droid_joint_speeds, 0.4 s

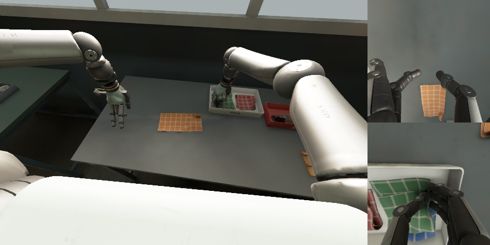R joints 91 10 -118 43 -68 23 35, 692 -164 853, 0 6 -100, -4 100 6, 0, tips 0 -9 147, 23 5 147, 0 9 149, -23 5 147. L joints 122 53 -130 109 -71 12 -41, 501 334 954, 1 0 -100, 100 -4 1, 30, tips 0 25 145, 23 -95 136, 0 -23 147, -23 -102 129. Torso joints 728. Base. Head 5 56. Camera 127 8 1443, 55 5 -83, 9 -100 0

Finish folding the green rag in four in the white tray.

[0.02, 0.03, 0.03, 0.07, -0.02, -0.03, 0.02, 1.00, 0.000, 0.015, -0.008, 0.000, -0.004, -0.004, 0.000, -0.005, -0.004, 0.000, -0.007, -0.003, 0.00, 0.00, 0.00, 0.00, 0.00, 0.00, 0.00, 0.76, 0.000, 0.000, 0.000, 0.000, 0.000, 0.000, 0.000, 0.000, 0.000, 0.000, 0.000, 0.000, 0.000, 0.000, 0.000, 0.000, 0.00, 0.00]
